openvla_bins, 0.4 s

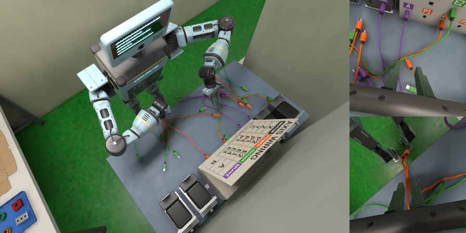R -81 -7 1265, 1 24 97, 98 -22 4, 15. L 259 -95 1200, 38 71 59, -76 60 -24, 31. Base. Camera 1198, -7 -43 -90

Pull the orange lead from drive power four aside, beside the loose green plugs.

128 131 129 127 130 131 28 128 128 128 128 128 128 73 128 128 128
